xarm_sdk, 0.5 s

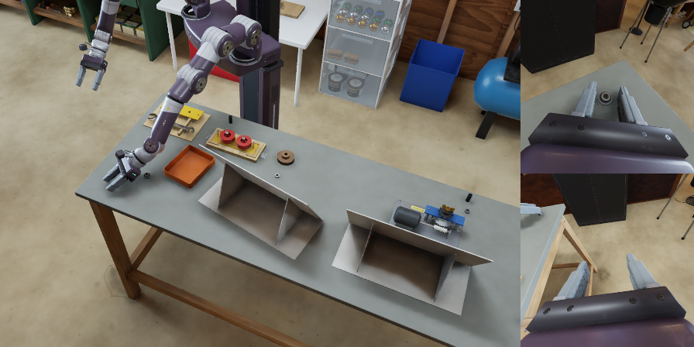R 604 -202 93, 69 47 -55, 57 -82 0, 68. L 747 290 30, 83 -16 -54, -19 -98 0, 40. Base. Camera 999 1552 1452, -39 -52 -76, -81 59 1
right.set_servo_cartesian([604.0, -201.5, 92.6, 179.6, -56.9, 35.0])
right.set_gripper_position(616)
left.set_servo_cartesian([746.5, 290.1, 29.7, 179.9, -57.5, -11.0])
left.set_gripper_position(358)
base.move(0.0, 0.0, 0.0)

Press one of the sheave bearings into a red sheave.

right.set_servo_cartesian([604.1, -201.5, 92.4, 179.5, -56.9, 35.1])
left.set_servo_cartesian([747.5, 290.0, 36.8, 180.4, -57.7, -11.3])
left.set_gripper_position(0)
